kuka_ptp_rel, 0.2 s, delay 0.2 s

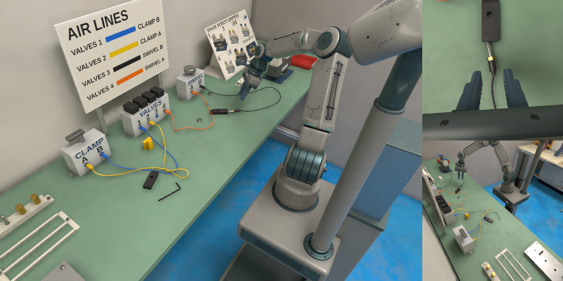R joints 83 36 50 99 -7 52 -76, 475 -321 94, 29 24 -93, 66 -75 1, 28. Torso joints 454. Base. Camera -53 691 810, 43 -61 -66, -82 -57 0

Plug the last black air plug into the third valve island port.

PTP_REL {A1 -0.26, A2 0.47, A3 -0.14, A4 0.04, A5 -0.32, A6 -0.26, A7 -0.31}
